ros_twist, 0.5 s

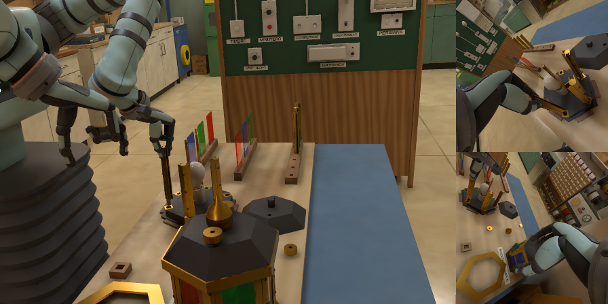R 410 -251 289, 0 0 -100, 80 60 0, 40, tips 13 3 104, 13 75 105, 5 37 62. L 370 74 166, 0 0 -100, -41 -91 0, 0, tips 13 -29 104, 14 -45 106, 6 -38 52. Base. Camera 731 -760 491, -24 91 -35, 97 22 -8

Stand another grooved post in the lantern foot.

right_twist: {linear: {x: 0.000, y: 0.000, z: 0.000}, angular: {x: 0.00, y: 0.00, z: 0.00}}
right_gripper: {position: 0.040}
right_thumb: {thumb_x: 0.000, thumb_y: 0.000, thumb_z: 0.000}
right_index: {index_x: 0.000, index_y: 0.000, index_z: 0.000}
right_middle: {middle_x: 0.000, middle_y: 0.000, middle_z: 0.000}
left_twist: {linear: {x: 0.002, y: -0.008, z: 0.000}, angular: {x: 0.00, y: -0.01, z: -0.03}}
left_gripper: {position: 0.000}
left_thumb: {thumb_x: 0.000, thumb_y: 0.000, thumb_z: 0.000}
left_index: {index_x: 0.000, index_y: 0.000, index_z: 0.000}
left_middle: {middle_x: 0.000, middle_y: 0.000, middle_z: 0.000}
cmd_vel: {linear: {x: 0.000, y: 0.000}, angular: {z: 0.000}}
